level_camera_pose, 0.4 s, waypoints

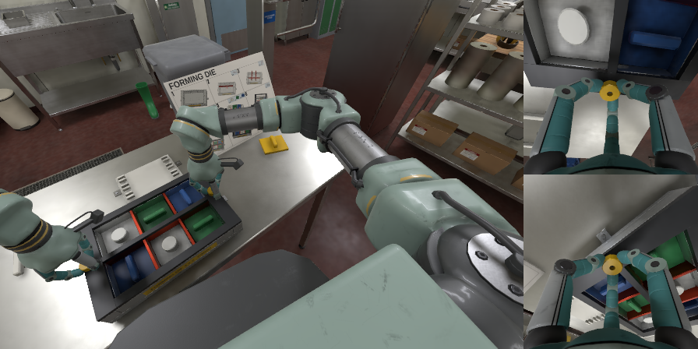R -150 523 378, 0 100 1, -50 0 -87, 22, tips 0 -17 146, 20 7 146, -14 12 146. L -416 523 159, 1 100 0, 97 -1 -24, 21, tips 0 18 146, 16 -11 146, -17 -6 146. Base. Head -27 50. Camera 602, 0 77 64, 100 0 0
R463631344500600501450500413022t500500500i500500500m500500500 L396631290501600500597499476021t500500500i500500500m500500500 B500500500 E500500

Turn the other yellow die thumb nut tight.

R463631343501600500439500421007t501522488i467492480m525482483 L396630290500600500593500464006t500480489i474519481m534504479
